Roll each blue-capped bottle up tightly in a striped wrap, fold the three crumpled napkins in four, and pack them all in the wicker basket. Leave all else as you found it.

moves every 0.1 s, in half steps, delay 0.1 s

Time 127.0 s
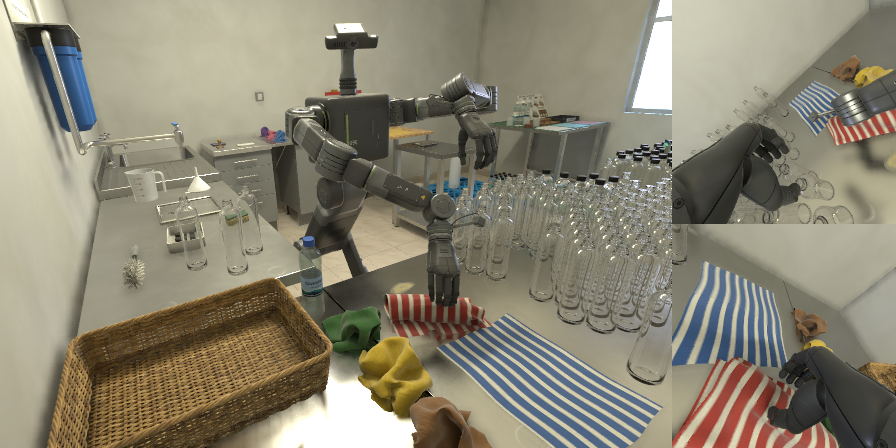C522 R565631441500600498491498400043t515518624i521575625m504575625r488575622l473578609e498551489 L594559502500600500462500593045t515483624i521423625m504423625r487423621l472421610e631523589

R498510500t501510498i500494499m500497499
Rt500501500i500501500m500499500r500499500
Ri500501500r500497500l500499500
Rr500499500
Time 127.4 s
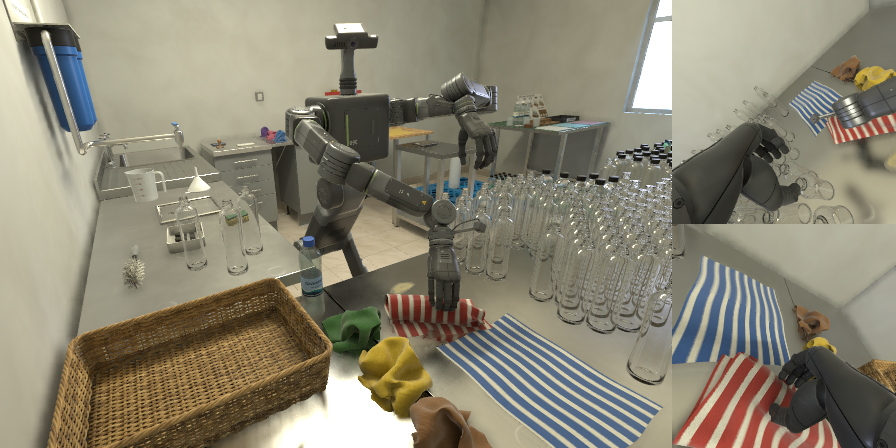C522 R566634441500600498490498400036t515522624i521573625m504573625r488575622l473577609e499553490 L594559502500600500462500593045t515483624i521423625m504423625r487423621l472421610e631523589

Ri500499500
hold
Rr500501500
Rt500503500i500498500m500498500r500498500l500498500
R498496502t500504499i500499500m500499500r500495500l500494500
R498494502t501511498i500496499m500497499r500495500
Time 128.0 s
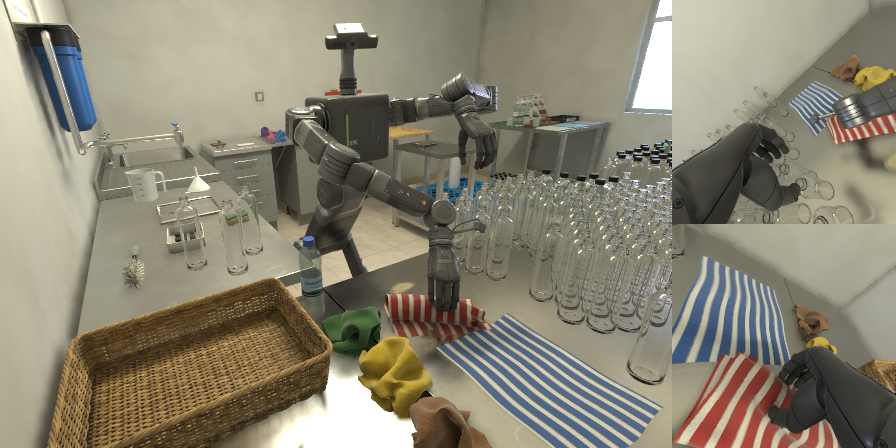C522 R565634441500600498490498401039t515519624i521573625m504573625r488574622l473576609e499553490 L594559502500600500462500593045t515483624i521423625m504423625r487423621l472421610e631523589

R498492500t500504500i500496500m500497500r500498500l500498500
Rt500504500i500499500m500499500r500498500l500498500
R498494500t501513497i500494499m500496499r500497500l500497500
Rt502525492i499488497m500492498r500496500l500496500
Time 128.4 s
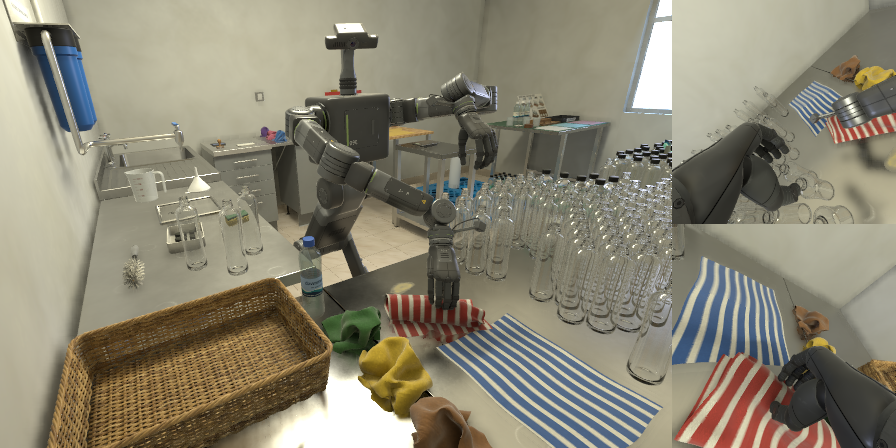C522 R565633441500600498490498400031t515525624i521570625m504570625r488569622l472571610e499553490 L594559502500600500462500593045t515483624i521423625m504423625r487423621l472421610e631523589

R498494500t502524492i499487497m500492498
R498496500500502500500t501514495r500497500l500497500
Rt500505499i500495499m500496500r500496500l500496500
R500496502t500505499i500494499m500496500r500496500l500496500
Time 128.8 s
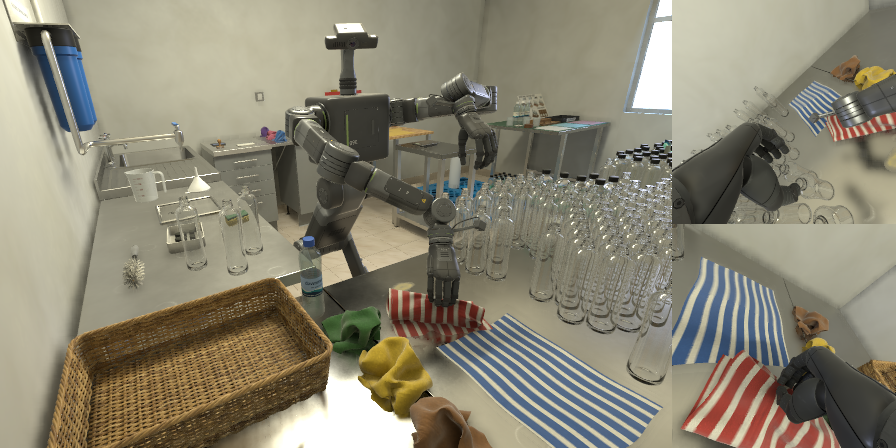C522 R565633441500600498490498401000t517546618i520560623m504562623r488565622l472567610e499552490 L594559502500600500462500593045t515483624i521423625m504423625r487423621l472421610e631523589

Rt501507498i500493499m500496500r500496500l500496500
R499496504t501509496i500490497m500495499r500496500l500496500
R498496502t501510496r500496500
Rt501511495i500489496m500496499l500497500
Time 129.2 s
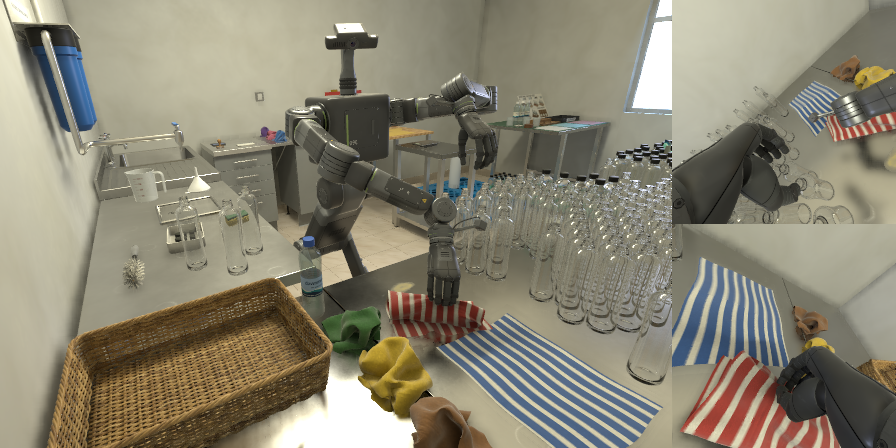C522 R566632441500600498489498401000t517547619i520559624m504558623r488560622l472562610e499552490 L594559502500600500462500593045t515483624i521423625m504423625r487423621l472421610e631523589

R498496500r500498500
Rt501512495i499488496m500497499
R498496502r500499500l500499500
Ri499487496m500497499r500499500l500499500
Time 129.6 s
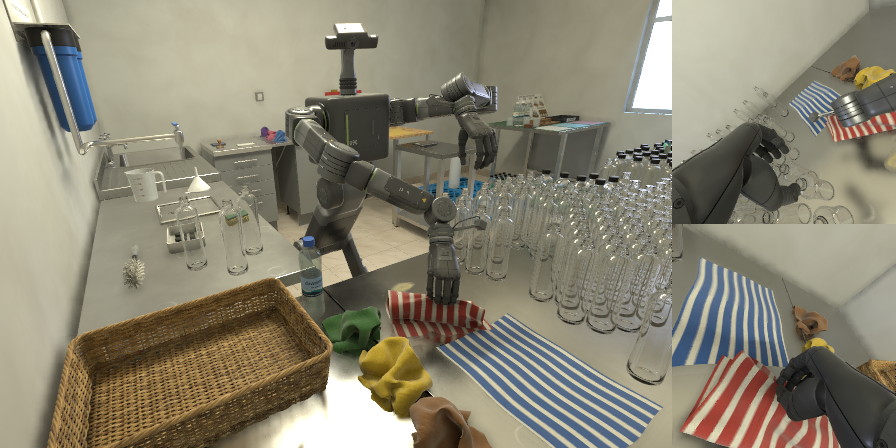C522 R565632441500600498489498401000t517547619i521560624m504556623r488557622l472559610e498552489 L594559502500600500462500593045t515483624i521423625m504423625r487423621l472421610e631523589

Rt501513494m501496499r500498500l501498500
Ri500486495
Ri500486495m500496499
Rr500499500l500499500
Rt501514494m500496499
Ri500485495r500499500l500499500
Rt501515493m501496499
Ri499484494m500495498r500498500l500498500
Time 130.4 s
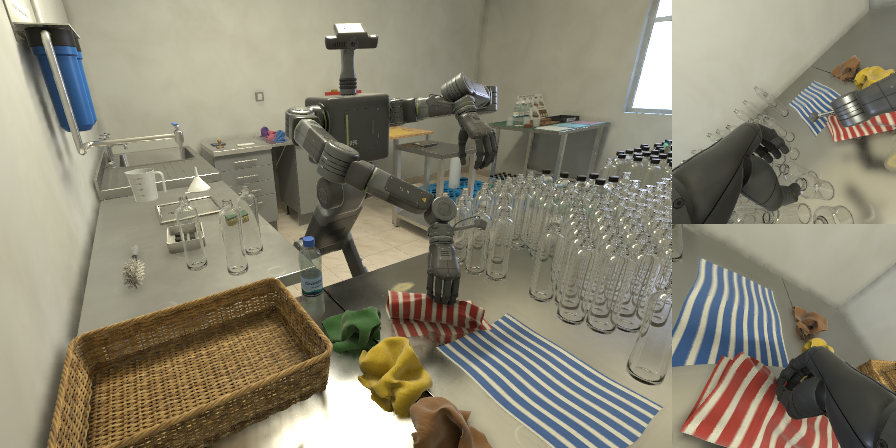C522 R565632441500600498489498401000t517547620i521559625m504555624r488554622l473556610e498552489 L594559502500600500462500593045t515483624i521423625m504423625r487423621l472421610e631523589

Rt501516492m500494498
hold
Ri499484494
R498498502
hold
Rr500499500l500499500
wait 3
